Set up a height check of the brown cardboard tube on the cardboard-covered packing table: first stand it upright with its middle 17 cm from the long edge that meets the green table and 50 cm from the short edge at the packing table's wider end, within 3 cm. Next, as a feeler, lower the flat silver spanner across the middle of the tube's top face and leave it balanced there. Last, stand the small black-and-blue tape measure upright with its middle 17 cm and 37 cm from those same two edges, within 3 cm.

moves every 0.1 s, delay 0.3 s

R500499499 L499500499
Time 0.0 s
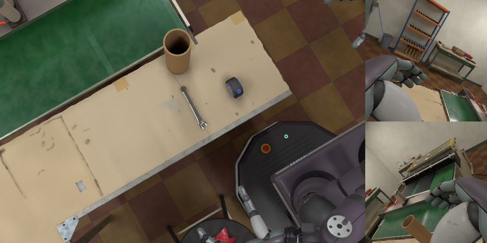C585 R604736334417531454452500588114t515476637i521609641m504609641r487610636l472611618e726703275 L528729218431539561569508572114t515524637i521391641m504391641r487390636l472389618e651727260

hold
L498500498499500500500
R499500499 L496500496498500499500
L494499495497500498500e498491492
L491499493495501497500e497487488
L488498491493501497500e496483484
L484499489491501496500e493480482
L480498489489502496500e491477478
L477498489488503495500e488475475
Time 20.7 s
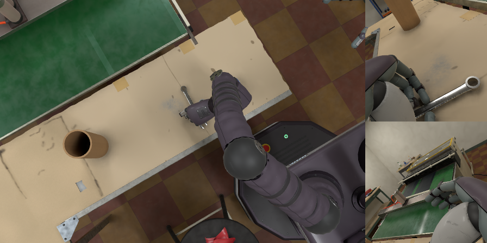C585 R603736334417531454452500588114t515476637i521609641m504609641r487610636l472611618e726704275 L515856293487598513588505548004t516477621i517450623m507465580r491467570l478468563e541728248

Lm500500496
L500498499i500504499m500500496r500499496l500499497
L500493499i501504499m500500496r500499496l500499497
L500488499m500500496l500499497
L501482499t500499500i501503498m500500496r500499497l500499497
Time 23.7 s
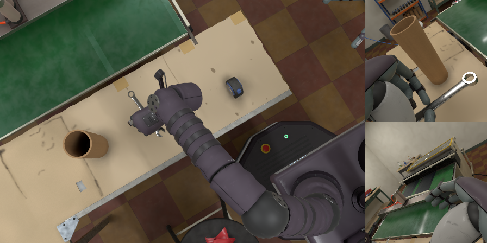C585 R603736334417531454452500588114t515476637i521609641m504609641r487610636l472611618e726703275 L472799280492599510585501552002t516474622i517450623m507463568r491465560l478466554e548710217

L443468473
L443475471499498498500
L444484469
L448491469499498499500
L456497472
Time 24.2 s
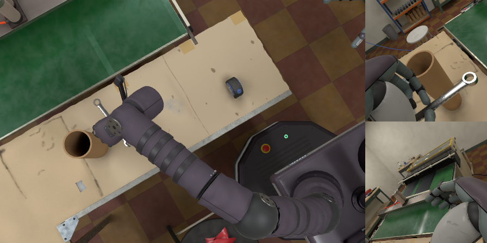C585 R603736334417531454452500588114t515476637i521609641m504609641r487610636l472611618e726704275 L449783270495600508584499555002t516474622i517450623m507463568r491465560l478466554e541717218

L465500477500499500500
L479501485500499500500
L490500492
L498499497
hold
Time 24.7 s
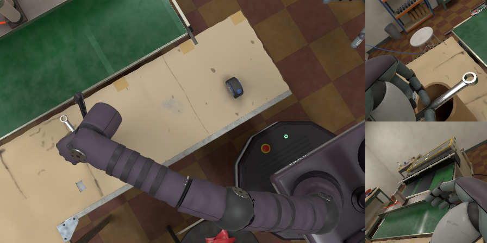C585 R603736334417531454452500588114t515476637i521609641m504609641r487610636l472611618e726704275 L429781258498600507583498556002t516474622i517450623m507463568r491465560l478466554e531728220

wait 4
L502498501
hold
hold
hold
L502505500
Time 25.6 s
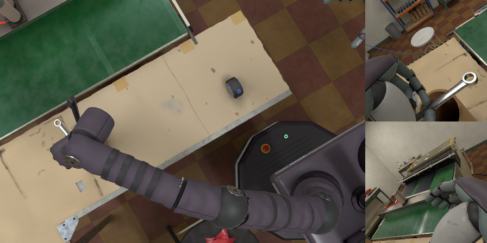C585 R603736334417531454452500588114t515476637i521609641m504609641r487610636l472611618e726704275 L428781257497600507582498557002t516474622i517450623m507463568r491465560l478466554e531729220

L502511499
L502514499
L501513499
L501510499
L501508499
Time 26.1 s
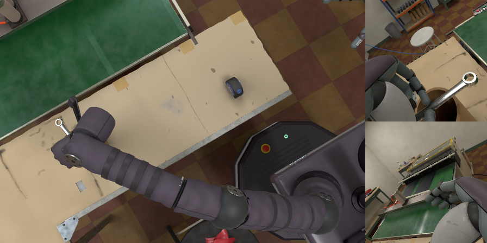C585 R603736334417531454452500588114t515476637i521609641m504609641r487610636l472611618e726704275 L428784257497600507582498557002t516474622i517450623m507463568r491465560l478466554e531729220

L502504499
hold
L502499500
hold
L501499500
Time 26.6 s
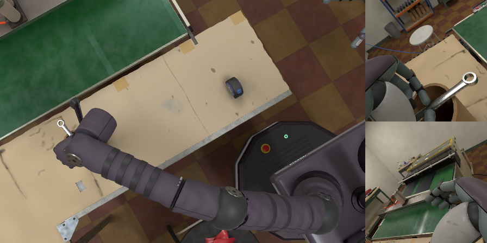C585 R603736334417531454452500588114t515476637i521609641m504609641r487610636l472611618e726704275 L428788257497600507582498557002t516474622i517450623m507463568r491465560l478466554e531729219

hold
Lt499499499i500503498
Lt501500500i500501500
Lt500502500i500498500
Lt500505501i500495500
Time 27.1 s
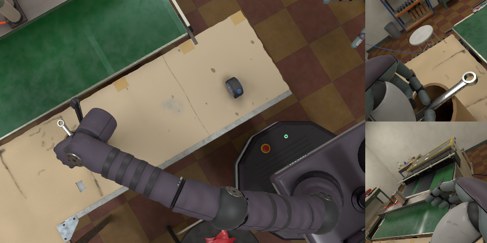C585 R603736334417531454452500588114t515476637i521609641m504609641r487610636l472611618e726704275 L428788257497600507582498557002t516474622i517450623m507463568r491465560l478466554e530729219

Lt499509501i499487499m500500502r500501502l500501502
Lt499505500i499490500m500501506r500502506l500502505
Lt500499499m500502509r500503507l500502506
Lt500496499m500501508r500502506l500501506
L502496499r500501504l500501504
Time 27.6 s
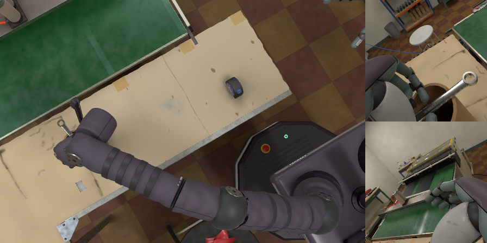C585 R603736334417531454452500588114t515476637i521609641m504609641r487610636l472611618e726704275 L428788257497600507582498557015t516482623i516440623m507463571r491466562l478467556e530729219

L502490499m500500503
L503484499r500500502
L504478499
L510476497
L518476495
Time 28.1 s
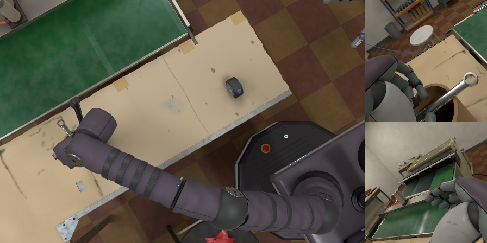C585 R603736334417531454452500588114t515476637i521609641m504609641r487610636l472611618e726704275 L428786257497600507582498557011t516478622i516439623m507465580r491468569l478468562e531728219

L526477493
L531476491
L528480492
L518487494
hold
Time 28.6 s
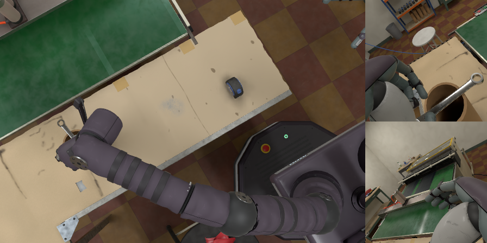C585 R603736334417531454452500588114t515476637i521609641m504609641r487610636l472611618e726704275 L435776255497600507582498557011t516478622i516439623m507465580r491468570l478468562e537721215

hold
hold
hold
hold
hold
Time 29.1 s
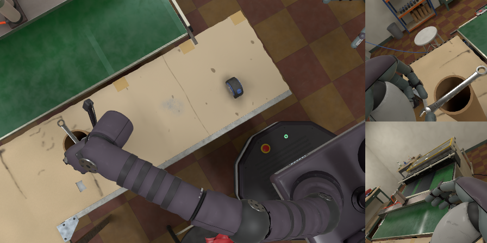C585 R603736334417531454452500588114t515476637i521609641m504609641r487610636l472611618e726703275 L439773254497600507582498557011t516478622i516439623m507465580r491468570l478468562e540717213

Lt500501501i499498502m499500501
Lt501508509i499491507m499498513r500501506l500501502
Lt500524517i501476514m498488537r499496530l500505518
Lt503539515i504460515m497448556r497471556l495489549
Lt501538506i504466509m498437545r497431557l491450560
Lt498524499i504480503r498429534l492423538
Li503491500m500474502l497438509
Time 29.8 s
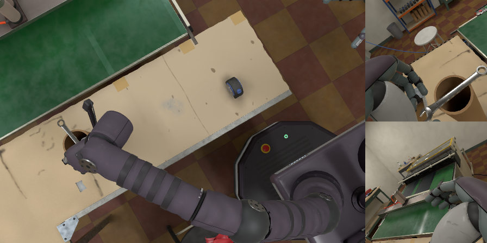C585 R603736334417531454452500588114t515476637i521609641m504609641r487610636l472611618e726703275 L439773254497600507582498557053t517501639i517414638m505452619r490464602l477473584e540717213

Lm500485500r500480499l502466493
Ll503487494
Ll502492496
hold
Ll500499500
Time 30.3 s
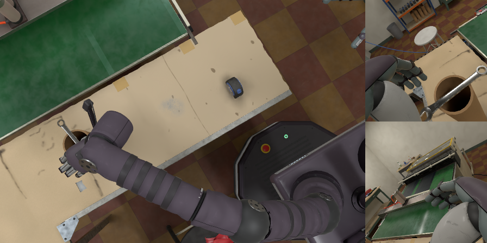C585 R603736334417531454452500588114t515476637i521609641m504609641r487610636l472611618e726703275 L439773254497600507582498557114t515524637i521391641m504391640r488390636l472391619e540717213

L505498501t500489502i500507500m500507500r500507500l501510503
L518493505502501501500t500482502i500512500m500512500r500512500l501518503
L533487510503501502500t500483502i500512500m500512500r500512500
L549485516505501503500t500487500i500511500m500512500r500512500l500511499
L558487519506501504500t500495500i500512500m500512500r500512500l500504500
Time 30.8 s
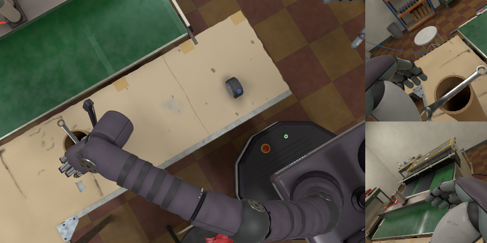C585 R603736334417531454452500588114t515476637i521609641m504609641r487610636l472611618e726703275 L441773255497600508582498557102t515514639i521397641m504397640r488396636l473399621e541716213

L564493521507502504500t500496500i500511500m500511500r500511500l500504500
L565500521507502504500t500497500i500501500m501500500r500505500l500501500
L566507522507502504500t500491500i500501500m501500500r500503500l500502500
L565514521507501504500t500499500i500502500m500501500
L563520520506501504500t500497501i500506500m500505500
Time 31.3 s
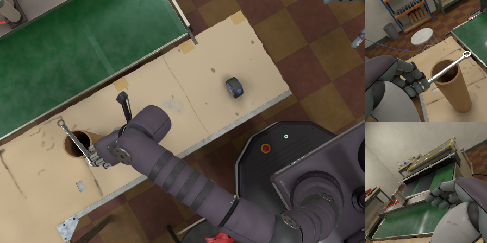C585 R603736334417531454452500588114t515476637i521609641m504609641r487610636l472611618e726703275 L466769264491598517584498554074t515501640i521412641m504412640r488413636l473411621e558704205

L561524520506501503500t500504500i500503500
L559529519506502503500t500498500m499500500
L558532518506502503500t500503499m500501500
L558534518506502503500
L557535518506501503500m500501500
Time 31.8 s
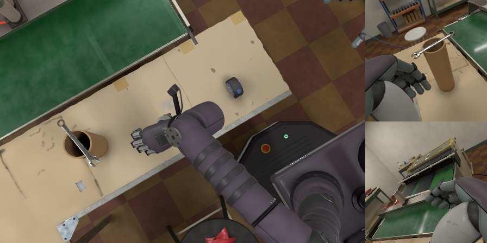C585 R603736334417531454452500588114t515476637i521609641m504609641r487610636l472611618e726703275 L491779274485595526585499553068t515498640i521416641m504415640r488414636l473412621e570698200

L556535518506501503500t500501500
L556536518506501503500
L556536518506502504500
L556536518506502504500
L556536518506501504500
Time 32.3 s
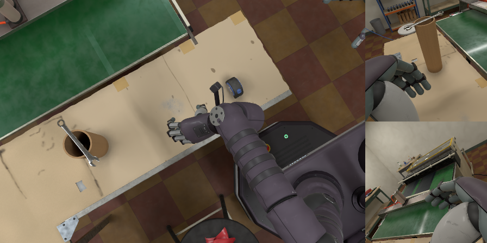C585 R604736334417531454452500588114t515476637i521609641m504609641r487610636l472611618e726703275 L512792282481592534586498551070t515501639i521416641m504416640r488414636l473412621e572698201

L556535518506501503500
L556535519506501503500
L556535519506501504500
L555535518506502504500e474523562
L552534517506502504500e479526566
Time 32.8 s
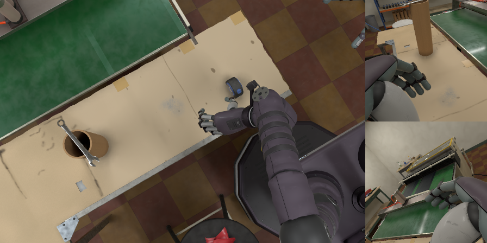C585 R604736334417531454452500588114t515476637i521609641m504609641r487610636l472611618e726703275 L536808290477588542587499549070t515501639i521416641m504416640r488414636l473412621e564700213

L546530515506501503500
L539524512505501502500
L525515507
hold
hold
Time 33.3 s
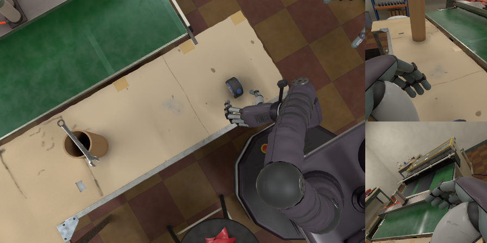C585 R604736334417531454452500588114t515476637i521609641m504609641r487610636l472611618e726703275 L557822299473582550588500548070t515501639i521416641m504416640r488414636l473412621e556710238

hold
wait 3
L499500499
L499500498
hold
hold
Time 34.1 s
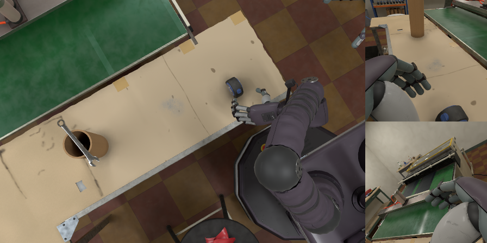C585 R604736334417531454452500588114t515476637i521609641m504609641r487610636l472611618e726703275 L559823299473582550588500547070t515501639i521416641m504416640r488414636l473412621e556712242

L500500499
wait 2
L496511507t500494500i500505500m500505500r500507500l500506500
L493523515t500490500r500510500l500511500
L489534521500499500500i500505500m500505500r500505500
L488537523t500498500i500505500m500505500r500505500l499504500
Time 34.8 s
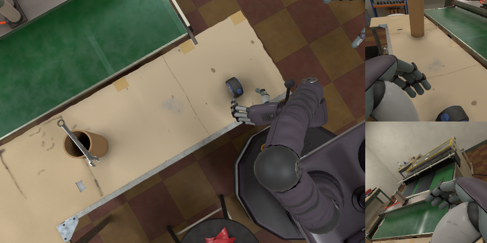C585 R604736334417531454452500588114t515476637i521609641m504609641r487610636l472611618e726703275 L558824300473582550588500547068t515500639i521417641m504417640r488416636l473413621e556713243

L489534521t500501500i500505500m500505500l499501500
L491530518t500501500
L492524514t500498500
L494520511i500502500m500501500
L496512507i499500500
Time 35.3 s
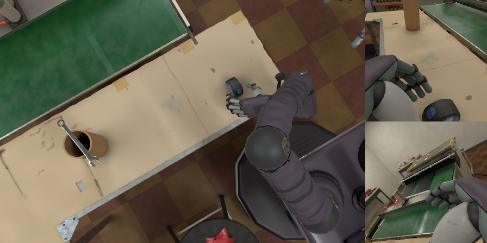C585 R604736334417531454452500588114t515476637i521609641m504609641r487610636l472611618e726703275 L554838309473582550588500548053t515493640i521425641m504425640r488425636l472422621e552724257

hold
Li500499500
hold
hold
Lt500495500i500505500m500505500r500505500l500505500
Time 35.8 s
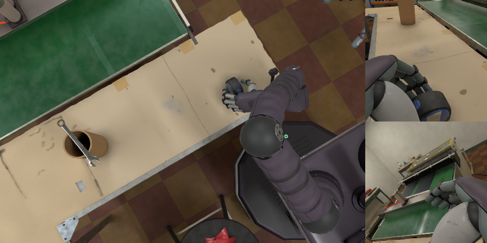C585 R604736334417531454452500588114t515476637i521609641m504609641r487610636l472611618e726703275 L552844312473582550588500548050t515491640i521426641m504426640r488425636l472422621e551729261

hold
Li500506500m500505500r500505500l500505500
Lt500498500i500506500m500505500r500505500l500505500
Li500506500m500505500r500505500l500505500
Lt500497500i500506500m500505500r500505500l500505500
Lt500496500i500501500m500505500r500505500l500505500
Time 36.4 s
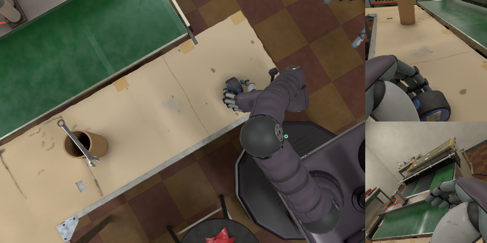C585 R604736334417531454452500588114t515476637i521609641m504609641r487610636l472611618e726703275 L552844312473582550588500548039t515486640i521432641m504432640r488431636l472428621e551729261

Lt500495500m500505500r500505500l500506500
Lt500495500m500501500r500505500l500506500
Lt500499500i500502500m500501500r500505500l500505500
Lt501490498i500507498m500503498r500502499
Lt501481495i499512496m500506497r500503499
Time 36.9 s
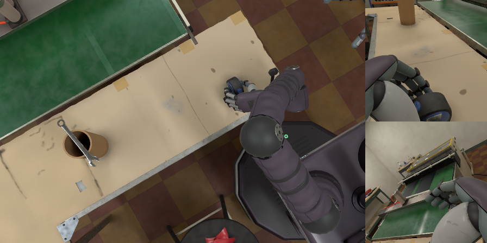C585 R604736334417531454452500588114t515476637i521609641m504609641r487610636l472611618e726703275 L552843312473582550588500548031t515482640i521435641m504438641r488439636l472437621e551729261

Lt502473493i499513495m500508497r500505498
Lr500504498
L500495499i499514495m501509497r500505498l500502500e497499496
L500487499
L500478499t501474493m501508497r501504499
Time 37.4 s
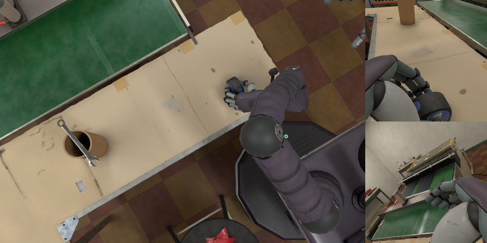C585 R604736334417531454452500588114t515476637i521609641m504609641r487610636l472611618e726703275 L552844312473582550588500548026t516480639i521438640m503439640r487440636l472440621e551729261

L500471499t500474493
L500472499
L500481499
hold
hold
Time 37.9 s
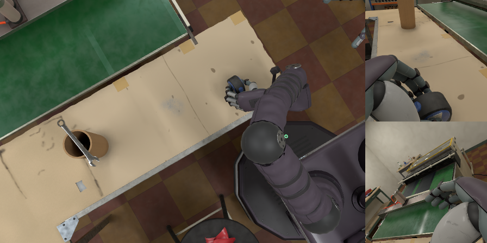C585 R604736334417531454452500588114t515476637i521609641m504609641r487610636l472611618e726704274 L552836312473582550588500548026t516480639i520438640m504439640r488440636l472442621e552724255

hold
hold
L487497489500501500500
L473496479500503500500
L458495468500504501500
L451495462500505500500
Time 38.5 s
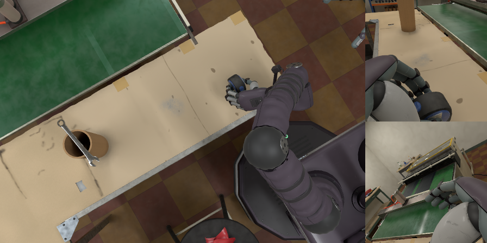C585 R604736334417531454452500588114t515476637i521609641m504609641r487610636l472611618e726704275 L552834312473582550588500548026t516480639i520438640m504439640r488440636l472442621e552722253

L447494459500505500500
L446494458500505500500
L446494457500505500500
L446494457500505500500
L445493457500505500500
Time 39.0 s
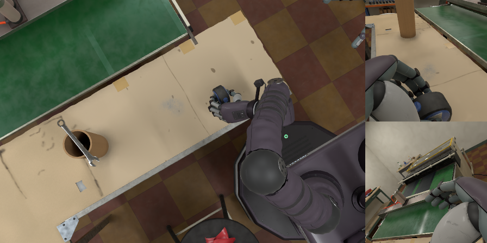C585 R604736334417531454452500588114t515476637i521609641m504609641r487610636l472611618e726704275 L534832299476582552591500542026t516480639i520438640m504439640r488440636l472442621e549714234

L445493457500505501500
L445493457500504501500t499474493
L446494457500504500500
L446494458500504500500
L446494457500505500500
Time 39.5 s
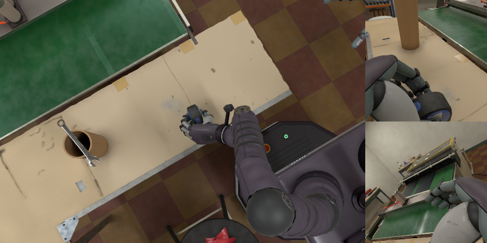C585 R604736334417531454452500588114t515476637i521609641m504609641r487610636l472611618e726704275 L511830281480582554594500535026t516480639i520438640m504439640r488440636l472442621e552707215

L445493457500505501500
L445493457500505501500
L446493457500505501500
L446494457500504500500e491507483
L446494457500504500500
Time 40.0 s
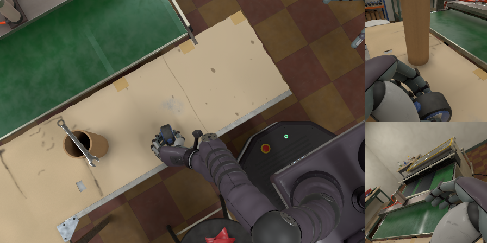C585 R603736334417531454452500588114t515476637i521609641m504609641r487610636l472611618e726703275 L488828264484582555596499528026t515480639i520438640m504439640r488440636l472442621e553707206

L445494458500504500500
L445494459500504501500
L444495461500504501500
L443497464500504501500
L440498467500505501500
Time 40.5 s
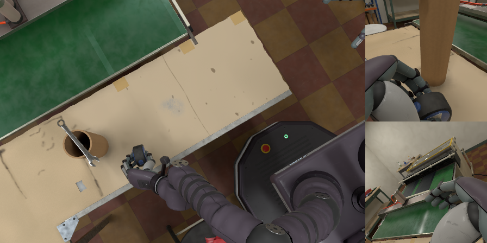C585 R603736334417531454452500588114t515476637i521609641m504609641r487610636l472611618e726703275 L465827246489582556598499521026t515480639i520438640m504439640r488440636l472442621e548711199

L438499471500505501500
L436501476500505501500
L435504485500505501500
L434508494501506501500
L436513505501506501500
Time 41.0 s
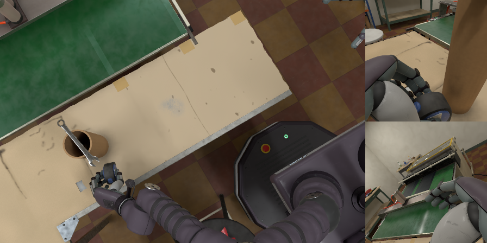C585 R603736334417531454452500588114t515476637i521609641m504609641r487610636l472611618e726703275 L440827232493582557599499514026t515480639i520438640m504439640r488440636l472442621e537725185

L440517513501505501500
L449518519500504501500
L458519521500504502500
L469519521
L478518520500502501500
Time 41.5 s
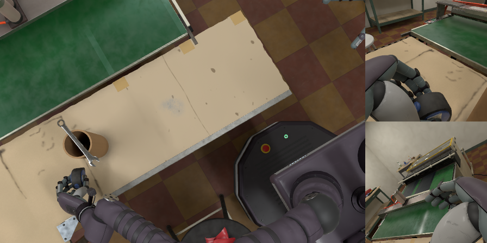C585 R603736334417531454452500588114t515476637i521609641m504609641r487610636l472611618e726703275 L413832231498582557600499505026t515480639i520438640m504439640r488440636l472442621e522754182

L487516518
L492514515
L496512512
L498509510t499474493i500513496
L500505506
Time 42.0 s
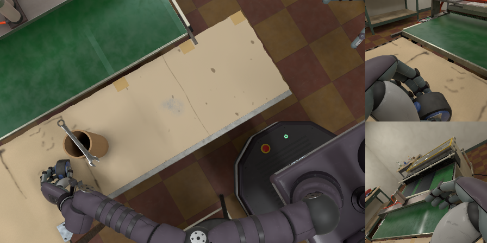C585 R603736334417531454452500588114t515476637i521609641m504609641r487610636l472611618e726704275 L401841239500582557600499502026t515480639i520438640m504439640r488440636l472442621e515771192

hold
hold
Lt499480495i499509497m500506498r500503499
Lt500493499i500503499m500502499r500501500
Lt500501500i500499500m500499500r500499500l500499500
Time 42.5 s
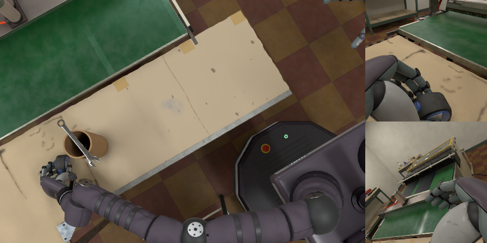C585 R603736334417531454452500588114t515476637i521609641m504609641r487610636l472611618e726703275 L400844241499582557600500502026t515480639i521439640m504439640r488440636l472442621e515773195

Lt500503500i500497500m500497500r500497500l500496500
Lt500505500i500495500m500495500r500495500l500494500
Lt500513500i500485500m500487500r500483500l500483500
L501498500t500510500i500487500m500487500r500487500l501486500
Lt500506500i500492500r500490499l501489500
Lm500497500l500493500
Lr500499500
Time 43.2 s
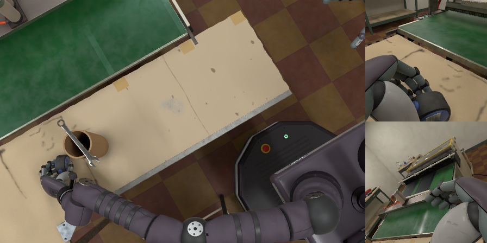C585 R603736334417531454452500588114t515476637i521609641m504609641r487610636l472611618e726704275 L400844242499582557600500502052t515492640i521425641m504427640r488425636l472427621e515774195

L501497498
L501493491
L501488481
L502483471
L502479463
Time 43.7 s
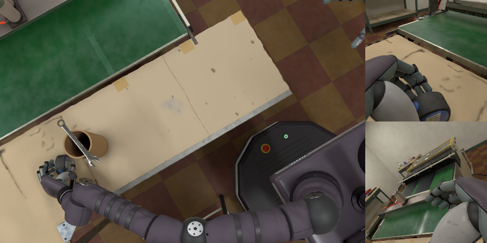C585 R603736334417531454452500588114t515476637i521609641m504609641r487610636l472611618e726703275 L400844242499582557600500502054t515493640i521424641m504424640r487423636l472420621e515773195

L502474455
L502470449
L502470448
L502472452
L502475458
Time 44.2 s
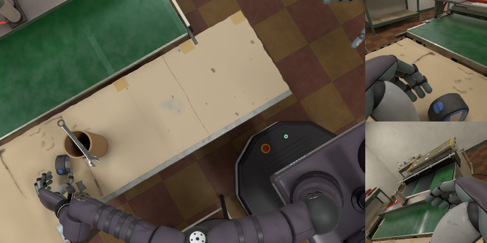C585 R603736334417531454452500588114t515476637i521609641m504609641r487610636l472611618e726704275 L400836228499582557600500502054t515493640i521424641m504424640r487423636l472420621e517769186

L502479466
L502486478
hold
hold
hold
